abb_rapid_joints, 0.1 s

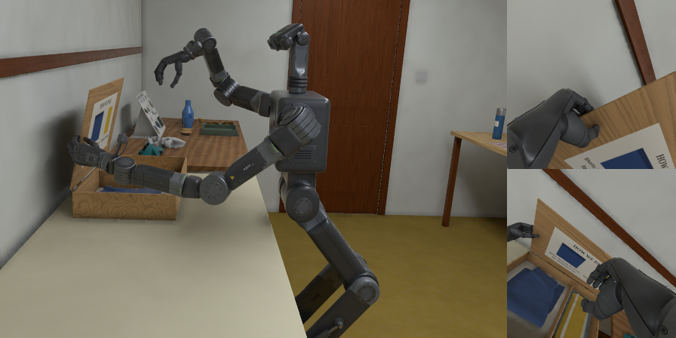R joints 95 53 -45 110 68 -104 44, 468 -269 1277, 21 0 -98, 98 0 21, 30, tips 15 24 124, 21 69 125, 4 69 125, -13 70 122, -28 72 109. L joints 47 -6 -10 53 113 -17 -13, 727 -5 1096, 38 -89 23, -90 -42 -11, 9, tips 16 -35 122, 21 -58 124, 4 -61 124, -13 -59 122, -27 -64 109. Torso joints 325. Base. Camera 274 1748 1447, -8 -97 -24, -100 7 5
T_ROB_R: MoveAbsJ [95.3,52.6,-45.4,109.8,67.6,-103.6,44.0], vmax, fine, tool0;
T_ROB_R: g_MoveTo 29.8;
T_ROB_R: Set_thumb [15.1,24.5,124.2];
T_ROB_R: Set_index [21.2,69.2,125.4];
T_ROB_R: Set_middle [3.8,69.4,125.2];
T_ROB_R: Set_ring [-12.7,70.3,121.9];
T_ROB_R: Set_little [-27.6,71.7,109.2];
T_ROB_L: MoveAbsJ [47.3,-5.9,-10.3,53.1,113.1,-17.2,-13.2], vmax, fine, tool0;
T_ROB_L: g_MoveTo 9.4;
T_ROB_L: Set_thumb [16.0,-35.1,122.4];
T_ROB_L: Set_index [21.1,-57.7,123.8];
T_ROB_L: Set_middle [4.0,-61.1,124.1];
T_ROB_L: Set_ring [-12.6,-58.9,121.8];
T_ROB_L: Set_little [-27.2,-64.2,109.0];
Set_torso [325.5];
Set_base [0.0,0.0,0.0];

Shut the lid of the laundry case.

T_ROB_R: g_MoveTo 29.9;
T_ROB_R: Set_thumb [15.2,24.4,124.2];
T_ROB_R: Set_index [21.1,68.4,125.6];
T_ROB_R: Set_middle [3.8,69.8,125.0];
T_ROB_R: Set_ring [-12.8,70.2,121.9];
T_ROB_R: Set_little [-27.5,71.5,109.1];
T_ROB_L: MoveAbsJ [47.1,-6.7,-8.7,52.9,113.6,-18.3,-15.3], vmax, fine, tool0;
T_ROB_L: g_MoveTo 7.4;
T_ROB_L: Set_thumb [15.9,-36.6,122.1];
T_ROB_L: Set_index [21.0,-57.6,123.8];
T_ROB_L: Set_middle [4.0,-61.2,124.0];
T_ROB_L: Set_ring [-12.5,-57.9,121.4];
T_ROB_L: Set_little [-27.2,-64.3,109.0];
